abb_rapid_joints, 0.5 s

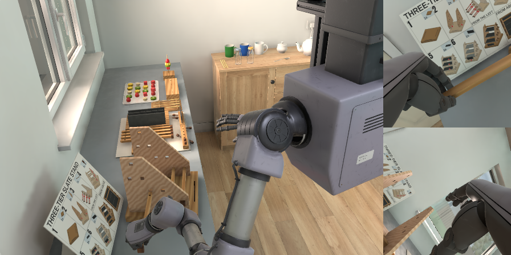R joints 15 -5 88 80 -59 -100, 597 -7 284, 64 57 -51, 2 66 75, 96, tips 15 -12 123, 26 105 124, 5 106 125, -16 106 122, -40 102 103. L joints -29 32 110 -10 -60 88, 338 481 148, 18 -6 -98, -50 -86 -4, 8, tips 15 -37 124, 22 -60 125, 5 -59 125, -12 -43 55, -28 -41 51. Torso joints 608. Base. Camera -540 664 1083, 79 -35 -50, -44 -90 -6
T_ROB_R: MoveAbsJ [15.4,-5.1,88.3,79.6,-58.7,-99.7], vmax, fine, tool0;
T_ROB_R: g_MoveTo 96.0;
T_ROB_R: Set_thumb [15.0,-12.1,123.1];
T_ROB_R: Set_index [25.9,105.5,124.4];
T_ROB_R: Set_middle [5.0,106.4,125.3];
T_ROB_R: Set_ring [-16.1,106.2,121.7];
T_ROB_R: Set_little [-39.7,102.0,103.2];
T_ROB_L: MoveAbsJ [-28.8,32.0,110.3,-10.5,-60.5,88.1], vmax, fine, tool0;
T_ROB_L: g_MoveTo 7.7;
T_ROB_L: Set_thumb [15.3,-36.7,124.1];
T_ROB_L: Set_index [21.6,-59.8,124.7];
T_ROB_L: Set_middle [5.0,-58.9,125.0];
T_ROB_L: Set_ring [-11.8,-42.8,55.4];
T_ROB_L: Set_little [-27.8,-40.5,50.8];
Set_torso [608.5];
Set_base [0.0,0.0,0.0];

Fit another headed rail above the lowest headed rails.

T_ROB_R: Set_thumb [15.0,-12.0,123.1];
T_ROB_R: Set_index [25.9,105.4,124.4];
T_ROB_R: Set_ring [-16.1,106.2,121.8];
T_ROB_L: MoveAbsJ [-26.2,30.1,109.4,-10.7,-61.4,85.8], vmax, fine, tool0;
T_ROB_L: g_MoveTo 0.0;
T_ROB_L: Set_thumb [19.8,-68.8,108.1];
T_ROB_L: Set_index [19.6,-41.1,116.8];
T_ROB_L: Set_middle [5.0,-41.9,116.6];
T_ROB_L: Set_ring [-11.6,-42.0,55.9];
T_ROB_L: Set_little [-27.6,-40.6,50.9];
Set_base [0.1,0.0,0.0];
